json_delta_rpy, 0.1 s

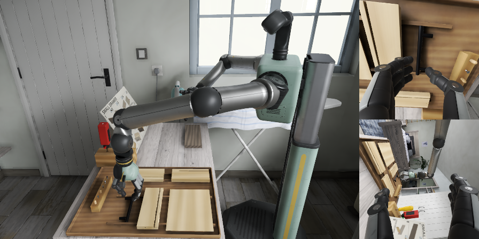R 476 104 253, -17 98 5, 2 -5 100, 126, tips 0 -75 145, 23 74 147, 0 74 147, -23 74 147. L 531 609 72, 1 -3 -100, 94 33 0, 26, tips 0 22 145, 23 -21 147, 0 -21 147, -23 -21 147. Base. Camera 76 1222 725, 33 -84 -42, -93 -36 -2

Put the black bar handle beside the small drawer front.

{"right": {"position": {"x": -0.3, "y": 1.7, "z": -3.4}, "rotation": {"roll": -0.5, "pitch": -0.5, "yaw": 0.3}}}
